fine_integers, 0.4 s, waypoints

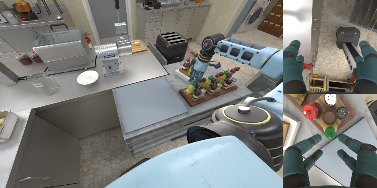R 365 -554 163, 0 0 -100, -65 76 0, 32, tips 19 -24 131, 19 25 131, -19 24 131, -19 -24 131. L 357 359 356, 0 0 -100, 0 -100 0, 112, tips 19 66 131, 19 -66 131, -19 -66 131, -19 66 131. Base. Head -30 52. Camera 117 -38 612, 53 -31 -79, -50 -87 0
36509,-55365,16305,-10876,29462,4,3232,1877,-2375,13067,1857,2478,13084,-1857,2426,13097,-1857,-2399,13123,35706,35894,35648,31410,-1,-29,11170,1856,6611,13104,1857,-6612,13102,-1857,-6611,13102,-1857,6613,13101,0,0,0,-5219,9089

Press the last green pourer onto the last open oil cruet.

36576,-55294,14792,-10879,29461,6,915,1878,-1135,13065,1857,1283,13093,-1857,1118,13100,-1857,-1026,13126,35696,35895,35651,31411,-1,-22,11170,1856,6611,13104,1857,-6612,13102,-1857,-6611,13102,-1857,6613,13101,2,4,0,-5206,9082
